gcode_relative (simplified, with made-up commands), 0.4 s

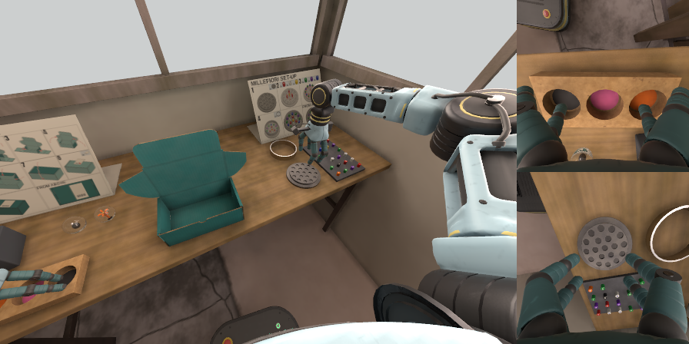R 560 -337 929, 0 0 -100, 100 0 0, 61, tips 19 -39 131, 19 39 131, -19 39 131, -19 -39 131. L 343 516 840, 0 0 -100, -14 99 0, 112, tips 18 92 115, 19 -92 115, -19 -63 131, -19 63 131. Base. Camera 130 -20 1351, 66 -18 -72, -26 -97 0

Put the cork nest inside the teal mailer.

T1 G91 G1 X0.0 Y0.0 Z0.0 A0.0 B0.0 C0.0 S61.7
T2 G91 G1 X-0.4 Y0.1 Z-6.0
